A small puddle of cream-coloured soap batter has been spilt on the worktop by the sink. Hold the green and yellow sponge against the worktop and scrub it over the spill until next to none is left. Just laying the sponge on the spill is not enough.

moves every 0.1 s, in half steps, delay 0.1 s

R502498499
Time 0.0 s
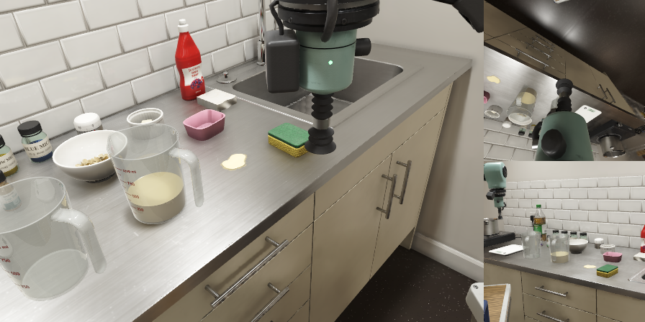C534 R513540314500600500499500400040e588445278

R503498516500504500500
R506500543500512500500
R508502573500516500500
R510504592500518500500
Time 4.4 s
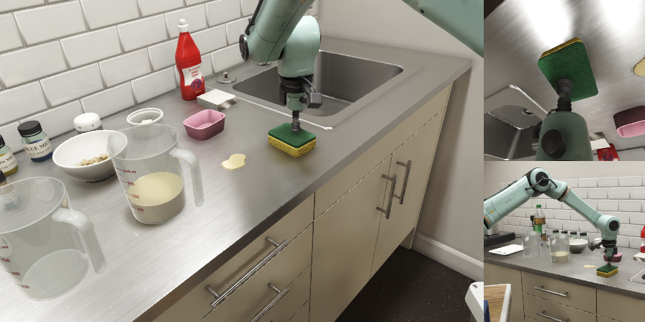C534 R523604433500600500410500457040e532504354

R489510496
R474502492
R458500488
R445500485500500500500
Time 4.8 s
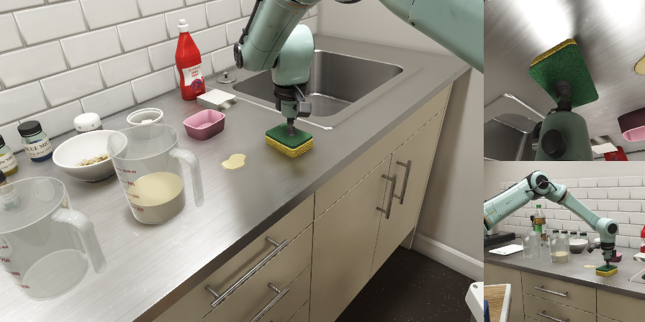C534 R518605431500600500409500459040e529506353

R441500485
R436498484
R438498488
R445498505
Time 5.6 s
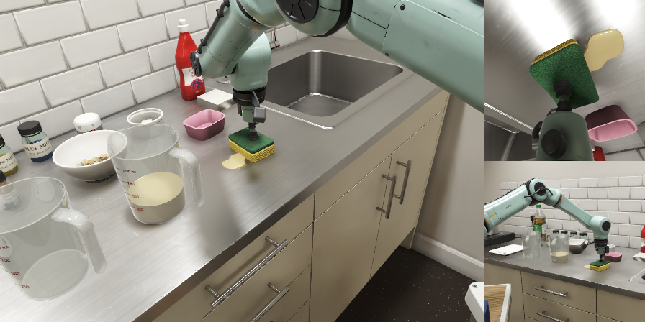C534 R500605429500600500408500460040e522513350

R523498453
R500500485
R474500516
R462500532
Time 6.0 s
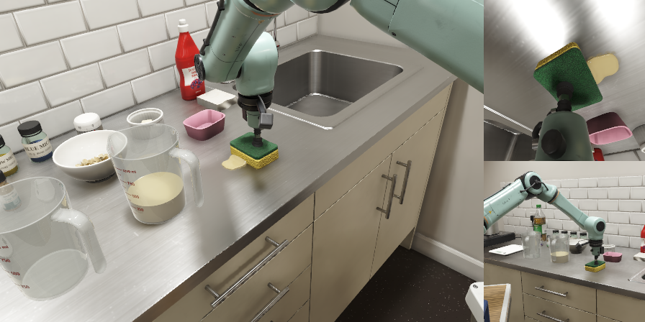C534 R500606424500600500408500460040e521508347

R465498529
R488498499
R516498467
R527498453
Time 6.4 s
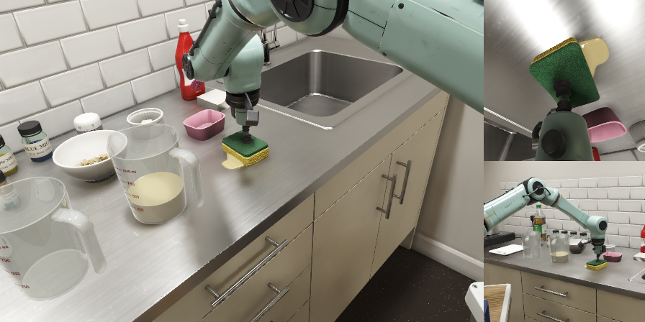C534 R496605426500600500408500460040e520512348

R524498456
R502498486
R478500519
R464500533
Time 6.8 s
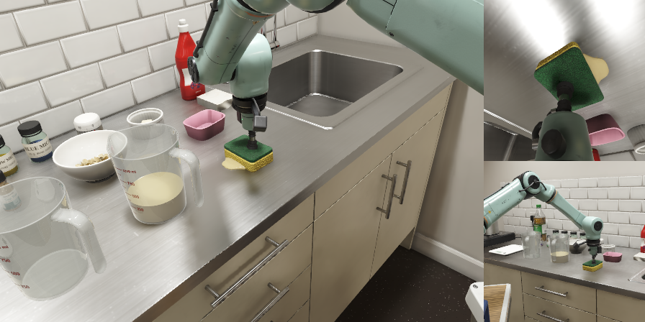C534 R497605422500600500408500460040e520508345

R467498530
R492498501
R517498470
R527498453
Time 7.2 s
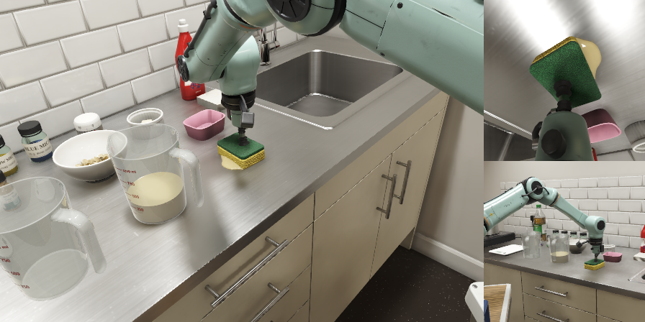C534 R495605423500600500408500460040e519509346

R526498456
R503498488
R478500520
R467500534
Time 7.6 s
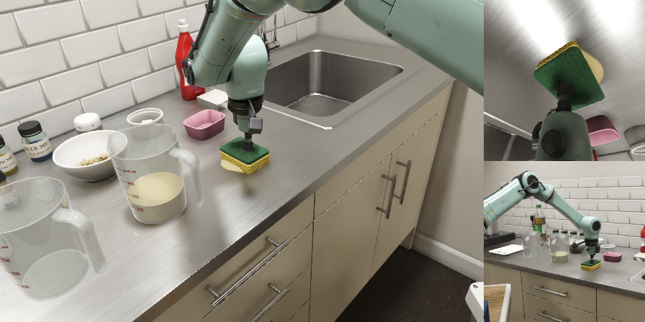C534 R496605420500600500408500460040e519505343

R467498530
R492498501
R517498470e493476479
R530498454
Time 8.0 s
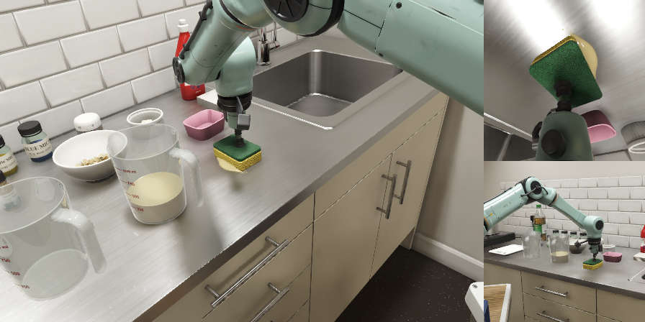C534 R493605421500600500408500460040e518509344

R527498457
R503498488
R478500519
R466500532
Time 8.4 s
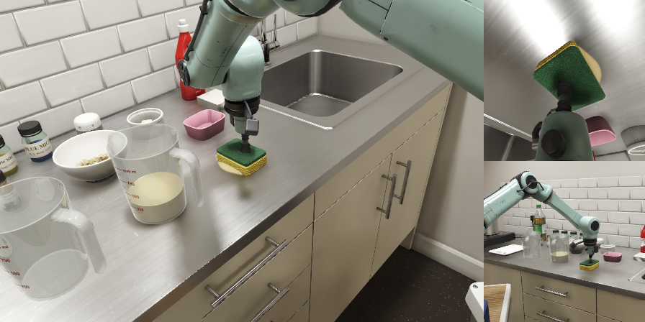C534 R494605419500600500408500460040e517507343

R467498530
R492498501
R518498472
R531498456
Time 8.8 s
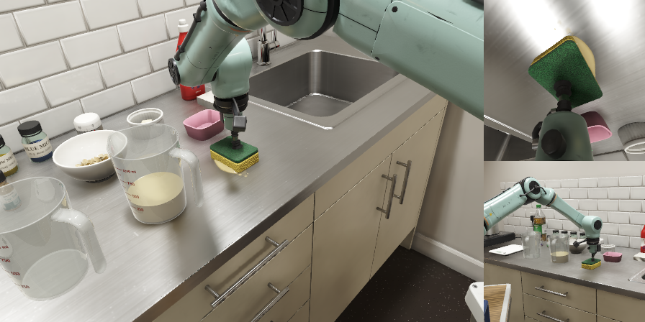C534 R491605420500600500408500460040e517509343

R527498457
R502498486
R478500519
R467500534
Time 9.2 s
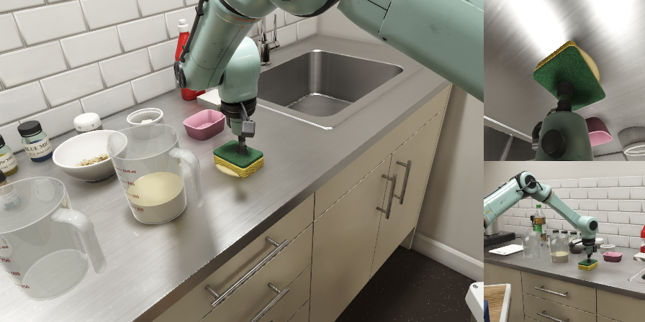C534 R493605417500600500408500460040e517505341

R468498532
R493498503
R519498470
R530498454
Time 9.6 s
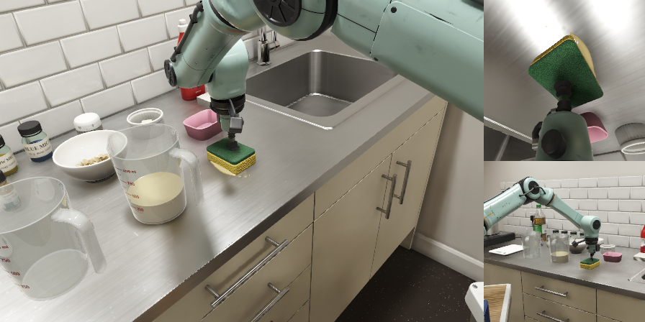C534 R490605419500600500408500460040e516509342

R527498457
R503498488
R478500520
R467500534
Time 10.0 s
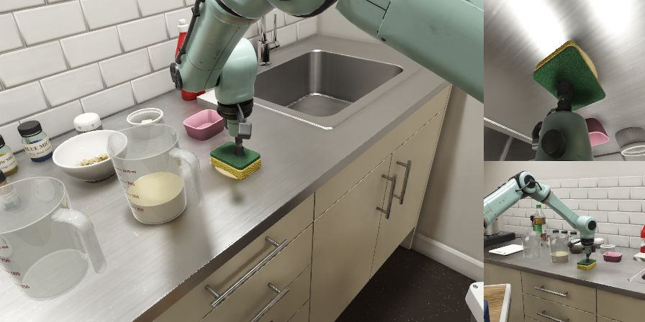C534 R491605415500600500408500460040e516505340

R470498531
R493498503
R517498470
R530498454
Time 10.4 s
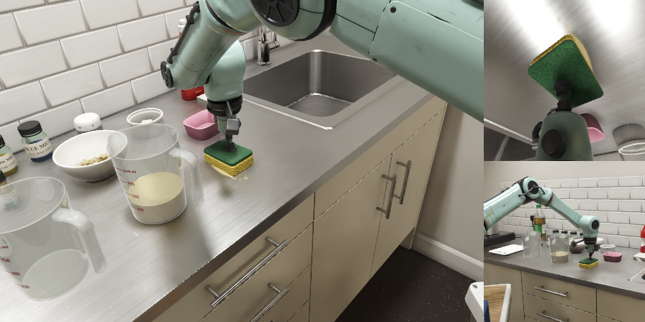C534 R487606419500600500408500460040e515511343

R529498457
R503498488
R477498521
R467500534
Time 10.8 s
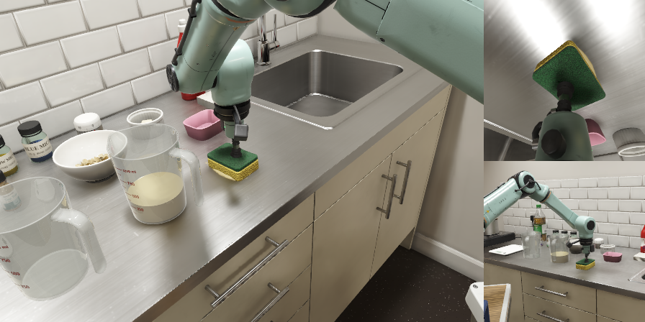C534 R489605415500600500408500460040e515507340

R467500534
R481498522
R494498507
hold
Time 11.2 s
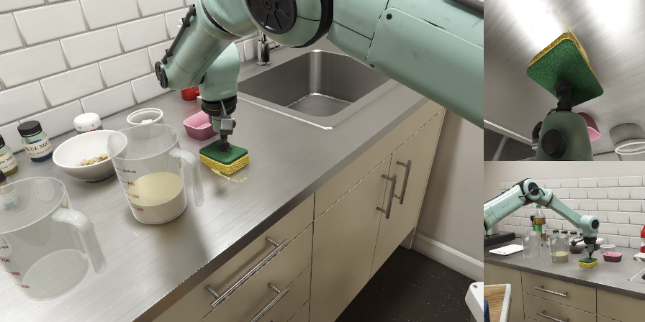C534 R484605420500600500408500460040e515513343

hold
hold
hold
hold
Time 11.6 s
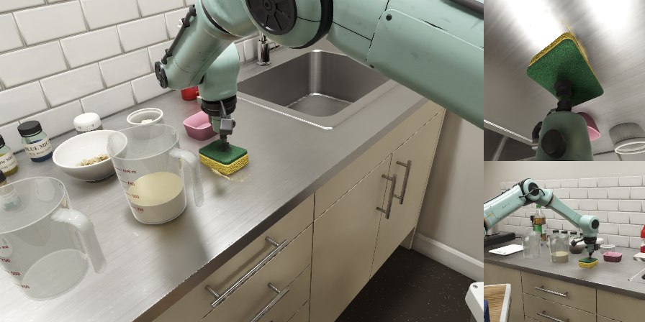C534 R484606420500600500408500460040e515513343

hold
R520498471
R539498445
R544496441
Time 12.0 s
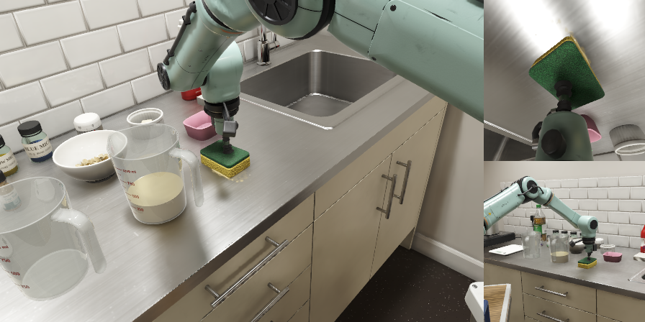C534 R488605415500600500408500460040e515507340

R533498455
R505500487
R478500520
R466498537
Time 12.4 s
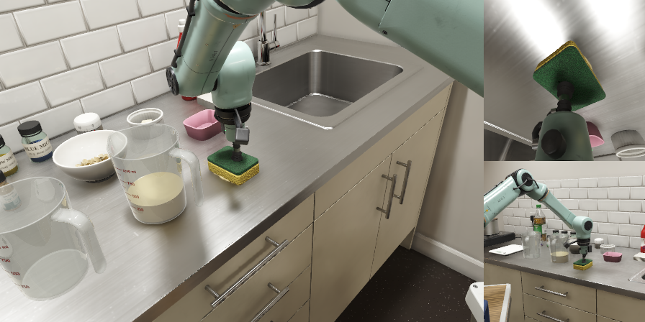C534 R489605412500600500408500460040e515505338

R469498533
R495500502
R519498470
R530496454
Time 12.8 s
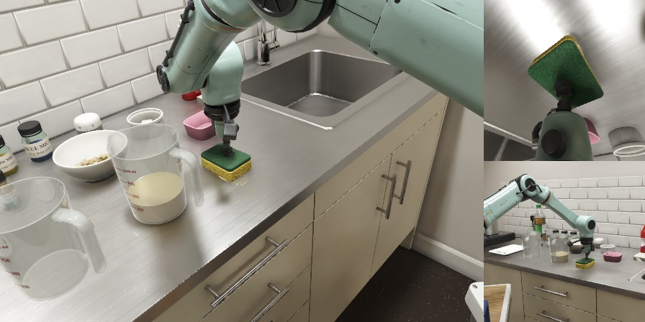C534 R487605413500600500408500460040e514506338

R528498459
R504500489
R478500520
R467498534
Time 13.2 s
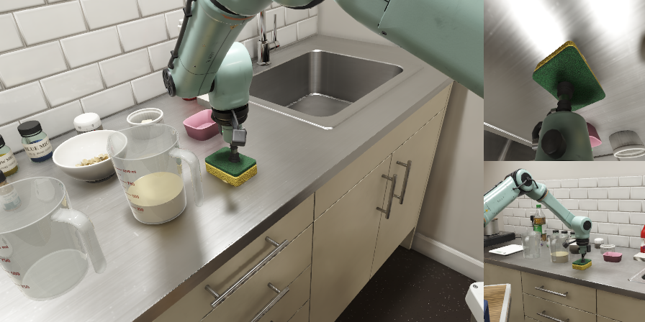C534 R489605410500600500408500460040e515503336

R469498533
R493498505
R518498472
R530498454e496466471
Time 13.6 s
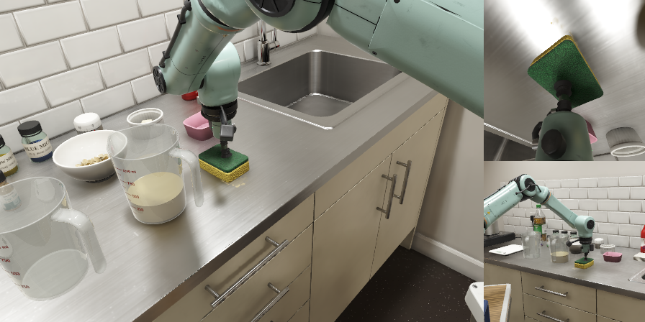C534 R486605412500600500408500460040e514506338

R530498458
R503498488
R479500522
R466500537
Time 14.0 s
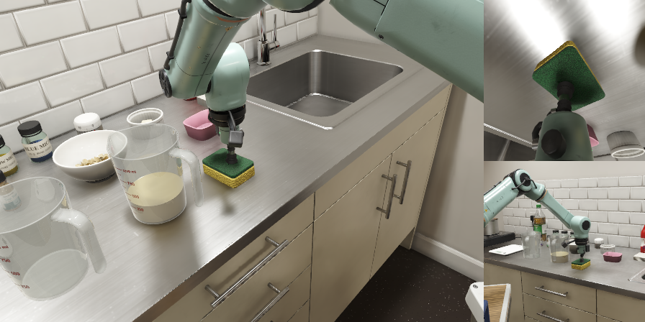C534 R486605410500600500408500460040e513505336

R471498533
R497498499
R527498462
R544498437
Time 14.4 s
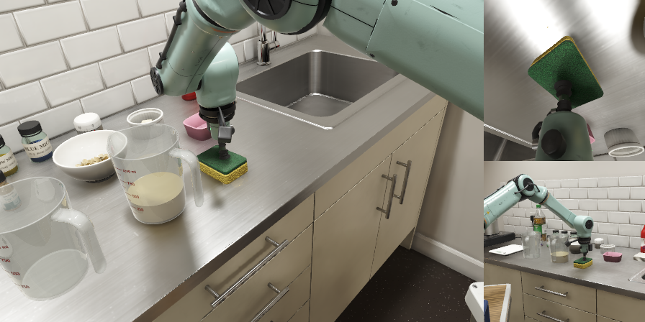C534 R485605410500600500408500460040e513505336

R553500428
R551500433
R543496444
R522486471
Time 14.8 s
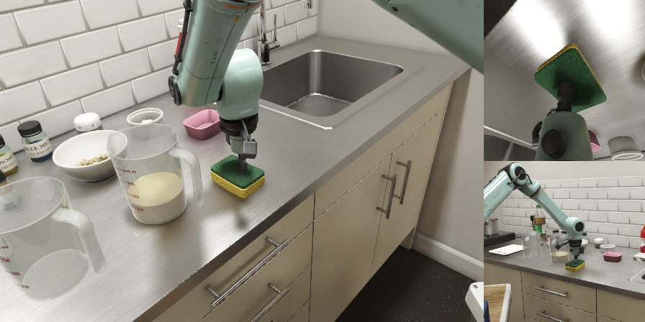C534 R496605396500600500408500460040e515494329

R503472497
R499446507
R502420504
R506402504
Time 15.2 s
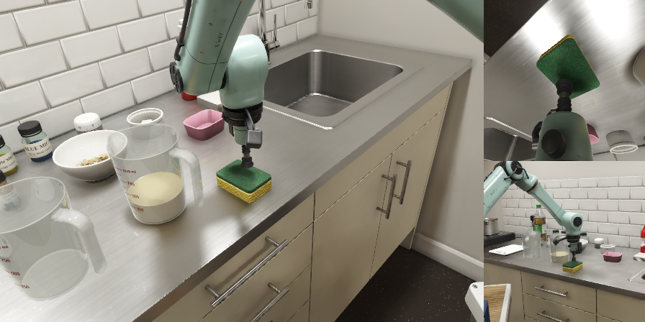C534 R496594396500600500409500460040e518488326

R511394506
R517392510
R520394511
R521408513
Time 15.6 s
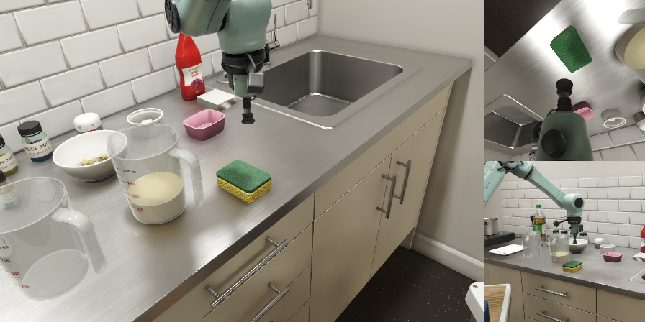C534 R499571399500600500409500460040e526477321

R518428512
R512460508
hold
hold
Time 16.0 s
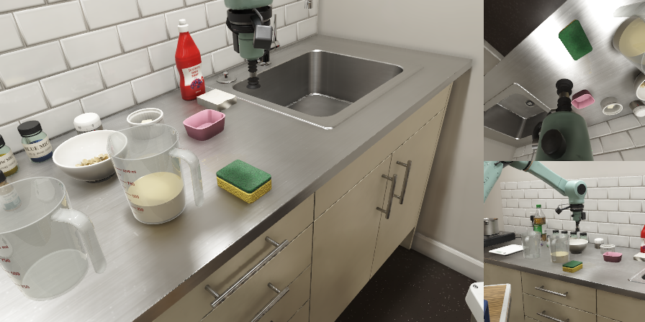C534 R501562401500600500409500460040e529474320

hold
hold
hold
hold
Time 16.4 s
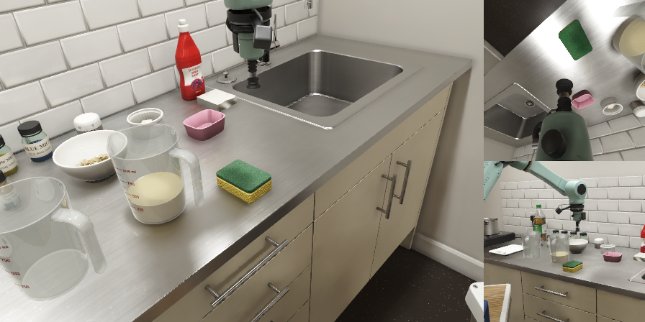C534 R501562401500600500409500460040e529474320

hold
hold
hold
hold
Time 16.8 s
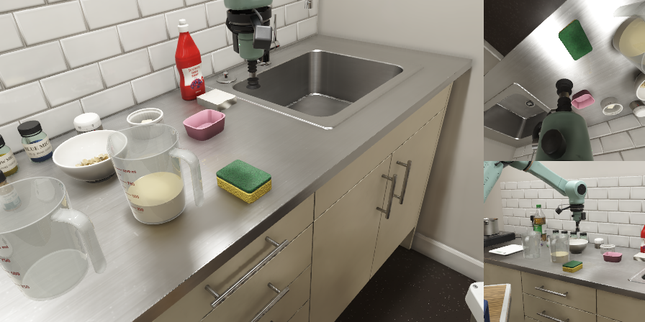C534 R501562401500600500409500460040e529474320

hold
hold
hold
hold
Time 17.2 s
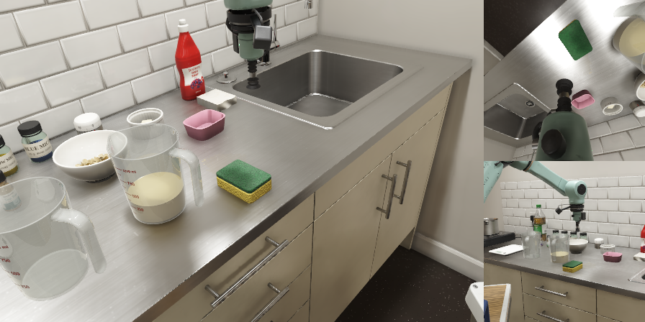C534 R501562401500600500409500460040e529474320

hold
hold
hold
hold
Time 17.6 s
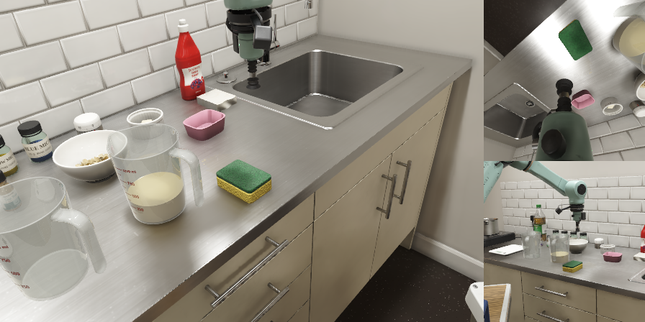C534 R501562401500600500409500460040e529474320

done
